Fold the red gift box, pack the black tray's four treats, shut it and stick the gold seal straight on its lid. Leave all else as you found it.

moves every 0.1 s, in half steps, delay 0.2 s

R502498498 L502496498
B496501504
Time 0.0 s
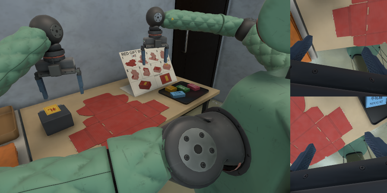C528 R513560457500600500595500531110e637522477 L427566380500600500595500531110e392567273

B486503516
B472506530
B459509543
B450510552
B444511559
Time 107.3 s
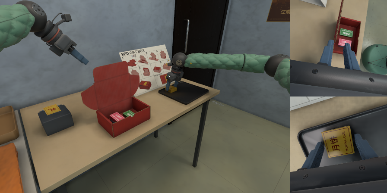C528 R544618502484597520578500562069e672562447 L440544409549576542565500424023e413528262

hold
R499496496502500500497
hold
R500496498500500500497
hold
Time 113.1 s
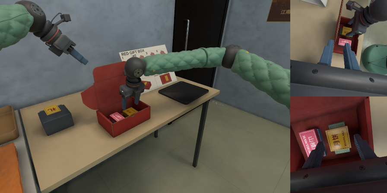C528 R481602422483597520576500565066e611550449 L439544409549576542565500424023e412528262

R545444529482540501460
R557456533477552502460
R562464536473556503472
R564470537473554501500e554510506
R564470538473556501500e558510505
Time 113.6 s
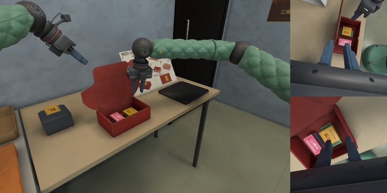C528 R492587429487599509593509535026e621545450 L439544409549576542565500424023e413528262

R560470538473556501500e557510502
R553470545473554501500e547510501
R537466552473556501500e535510500
R505466552475556501500e504506501
R470470551475556501500e473502501
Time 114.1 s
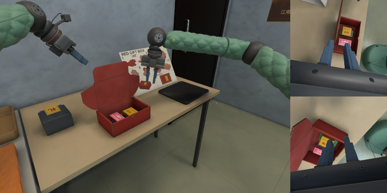C528 R508579441485598491597512479024e639546451 L440544409549576542565500424023e412528262

R448476547475556501500
R441478542475554501500
R447482531479542502500
R461486521487530504500
R482492511494516501500
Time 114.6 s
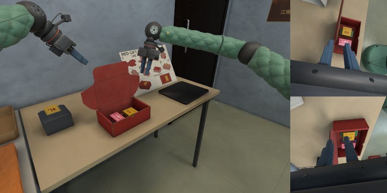C528 R497572455475594477573502431024e635546451 L439544409549576542565500424023e413528262

hold
R500498498
hold
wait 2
L519524520502500502500
L534550537
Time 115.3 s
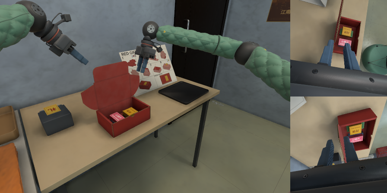C528 R493571457473593475565499424024e631546451 L440544409549576542565500424023e413528262

L534552535e504516543
L528538526e504512535
L525530517
L524530515500500500477
L515518509
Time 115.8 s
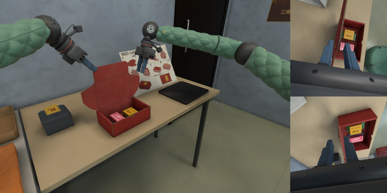C528 R493572457473593475566499425024e631546451 L446555417548577542565501424023e413530268

hold
L500496498
L503496496504500503500
L510498488514500513500
L518502479528500524500e492500458
